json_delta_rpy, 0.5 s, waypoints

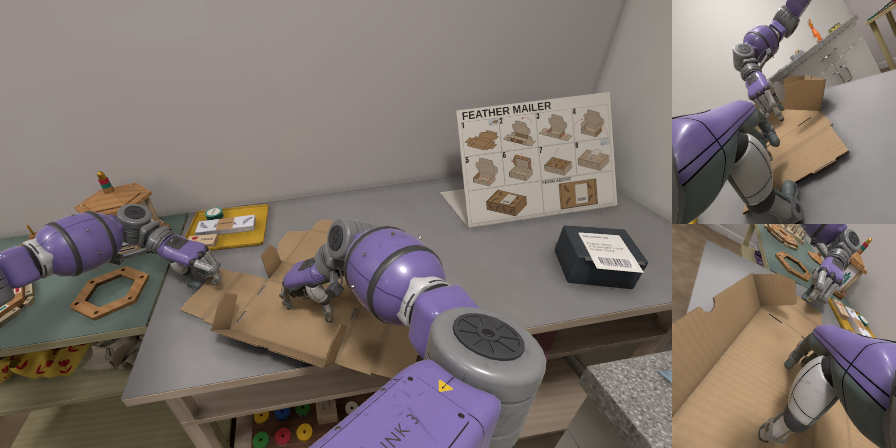R 554 -30 17, 1 0 -100, 4 100 0, 52, tips 15 0 125, 15 91 126, 6 44 74, -10 40 66. L 548 211 15, 0 -44 -90, 0 90 -44, 31, tips 16 -15 107, 16 -77 107, 6 -44 74, -10 -40 66. Base. Camera 146 -297 558, 75 34 -57, 37 -93 -7

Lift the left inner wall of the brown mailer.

{"right": {"position": {"x": -1.6, "y": -6.0, "z": -12.8}, "rotation": {"roll": -2.2, "pitch": 0.5, "yaw": 0.0}, "grip": 0.48, "thumb": {"thumb_x": -0.4, "thumb_y": 0.4, "thumb_z": 0.0}, "index": {"index_x": 0.8, "index_y": -12.5, "index_z": 0.9}, "middle": {"middle_x": 0.0, "middle_y": 0.0, "middle_z": -0.6}}, "left": {"position": {"x": -0.3, "y": -20.9, "z": 38.2}, "rotation": {"roll": -13.3, "pitch": 0.0, "yaw": -0.5}, "grip": 0.28, "thumb": {"thumb_x": -1.0, "thumb_y": -3.5, "thumb_z": -1.0}, "index": {"index_x": 0.0, "index_y": 0.1, "index_z": 0.0}, "middle": {"middle_x": 0.0, "middle_y": 0.0, "middle_z": 0.1}, "ring": {"ring_x": 0.0, "ring_y": 0.6, "ring_z": 0.6}}}
